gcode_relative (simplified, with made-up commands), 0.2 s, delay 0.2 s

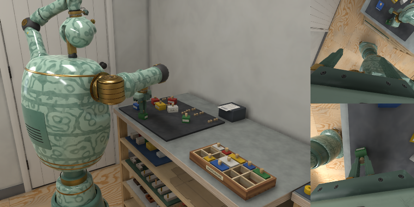R 518 8 63, 1 -1 -100, 100 -4 1, 14. L 287 240 485, 10 0 -100, 0 -100 0, 110. Base. Camera -637 -1042 680, 72 60 -34, 63 -77 -1

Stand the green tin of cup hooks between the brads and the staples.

T1 G91 G1 X0.3 Y0.0 Z9.6 A0.0 B0.0 C0.0 S0.3
